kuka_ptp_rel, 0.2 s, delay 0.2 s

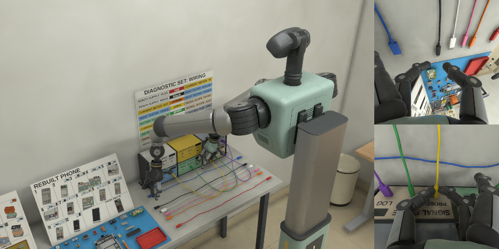R joints 72 2 -120 58 -48 -9 54, 589 -17 50, 19 3 -98, -12 99 1, 3, tips 0 -11 144, 23 78 145, 0 10 146, -23 78 145. L joints 72 33 -116 59 -72 -3 114, 489 416 67, -26 28 -92, -96 7 29, 23, tips 0 21 145, 23 -103 129, 0 -20 147, -23 -103 129. Torso joints 924. Base. Camera -779 1056 1299, 72 -48 -50, -57 -82 -3

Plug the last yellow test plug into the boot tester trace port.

R: GRIP(7.7)
R: SET_thumb({thumb_x 0.0, thumb_y -2.2, thumb_z 0.4})
R: SET_middle({middle_x 0.0, middle_y 3.3, middle_z 0.5})
L: GRIP(23.5)
